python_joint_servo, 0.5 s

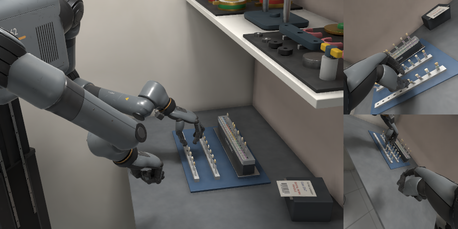R joints 93 47 -120 103 -118 9 -145, 443 -18 157, 1 0 -100, 46 89 0, 0, tips 36 77 95, 30 110 121, 6 41 65, -13 37 59. L joints -25 13 -10 115 -22 -59 52, 418 350 99, 6 4 -100, -81 -58 -7, 24, tips 23 -30 124, 25 -65 124, 6 -76 125, -15 -76 121. Torso joints 877. Base. Camera 890 -783 804, -38 81 -44, 91 41 -4
right.servo_j([1.614, 0.822, -2.095, 1.802, -2.060, 0.165, -2.530])
right.gripper.move(0.000)
right.move_thumb(0.036, 0.077, 0.095)
right.move_index(0.030, 0.110, 0.121)
right.move_middle(0.006, 0.041, 0.065)
right.move_ring(-0.013, 0.037, 0.059)
left.servo_j([-0.437, 0.228, -0.169, 2.000, -0.379, -1.035, 0.903])
left.gripper.move(0.024)
left.move_thumb(0.023, -0.030, 0.124)
left.move_index(0.025, -0.065, 0.124)
left.move_middle(0.006, -0.076, 0.125)
left.move_ring(-0.015, -0.076, 0.121)
torso.move(0.877)
base.move(0.000, 0.000, 0.000)

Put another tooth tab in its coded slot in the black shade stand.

right.move_index(0.029, 0.110, 0.121)
right.move_middle(0.006, 0.040, 0.065)
left.servo_j([-0.431, 0.215, -0.171, 1.927, -0.403, -0.977, 0.929])
left.move_thumb(0.023, -0.029, 0.124)
left.move_middle(0.006, -0.075, 0.125)
left.move_ring(-0.016, -0.076, 0.121)
